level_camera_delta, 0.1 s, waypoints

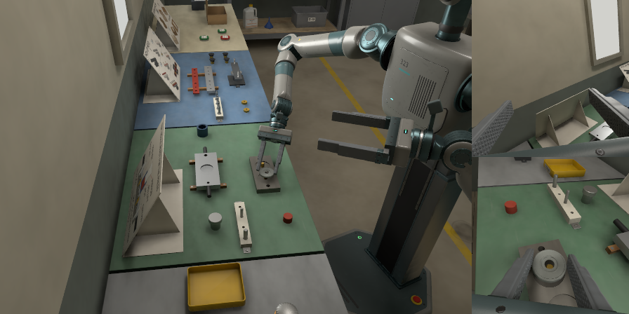R 123 917 1115, -24 62 -75, -95 0 31, 57. L 216 466 708, -91 7 41, 41 5 91, 128. Base. Camera 1829, 0 61 79, 100 0 0

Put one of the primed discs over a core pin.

R498502500500500501490 L500500500500500500500 B500500500
